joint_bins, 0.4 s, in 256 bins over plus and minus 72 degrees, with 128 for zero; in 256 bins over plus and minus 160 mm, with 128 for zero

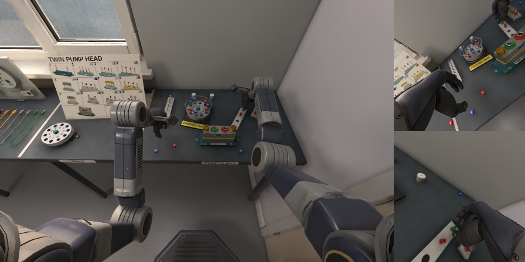R joints 1 58 11 33 -10 -54 2, 739 -249 44, 0 0 -100, 99 -14 0, 18, tips 15 30 124, 24 64 125, 6 63 125, -10 40 66, -22 39 60. L joints -14 25 8 108 -3 -97 -3, 503 140 133, -1 1 -100, -99 13 1, 31, tips 15 -24 124, 24 -70 125, 6 -70 125, -10 -40 66, -22 -39 59. Torso joints 582. Base. Head 0 52. Camera 110 0 636, 61 0 -79, 0 -100 0

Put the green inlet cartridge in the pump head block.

128 128 128 125 128 131 129 48 128 128 128 128 128 128 128 128 128 128 128 128 128 128 128 128 128 128 128 128 128 128 82 128 128 128 128 128 128 128 128 128 128 128 128 128 128 128 128 128 128 128 128 128
